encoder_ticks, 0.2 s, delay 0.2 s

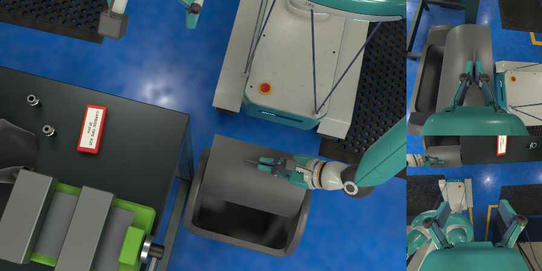R joints -1 18 78 -20 85 3, 487 -306 1066, 0 0 -100, 0 -100 0, 96. L joints 4 97 53 44 47 54, 542 -56 559, -8 -77 -63, -99 1 11, 5. Torso joints 486. Camera 767 -166 1572, -25 -6 -97, -26 97 1
2040,2255,2932,1817,3012,2079,96,2094,3149,2656,2546,2578,2658,5,486

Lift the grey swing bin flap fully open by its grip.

2040,2256,2932,1817,3012,2079,96,2090,3187,2536,2477,2674,2807,0,486
